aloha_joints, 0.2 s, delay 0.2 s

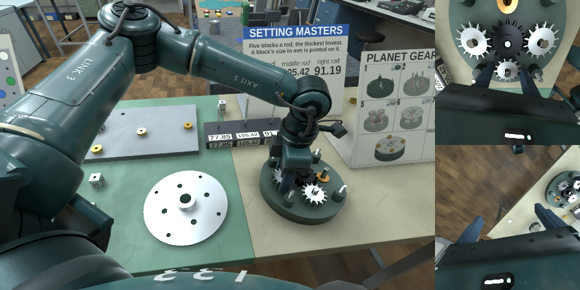R joints -16 134 39 100 -46 96 -146, 382 -291 334, 0 0 -100, 0 100 0, 110. L joints 102 24 -110 99 -81 74 7, 443 65 55, 0 0 -100, -91 -41 0, 54. Torso joints 372. Base. Head 30 43. Camera 101 42 445, 63 37 -69, 51 -86 0
[1.784, 0.411, -1.911, 1.734, -1.415, 1.287, 0.116, 0.49, -0.278, 2.338, 0.673, 1.743, -0.798, 1.670, -2.556, 1.00, 0.372, 0.000, 0.000, 0.000, 0.532, 0.756]

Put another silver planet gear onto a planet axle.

[1.783, 0.411, -1.911, 1.733, -1.415, 1.287, 0.116, 0.62, -0.277, 2.338, 0.673, 1.744, -0.798, 1.670, -2.556, 1.00, 0.373, 0.000, 0.000, 0.000, 0.531, 0.755]
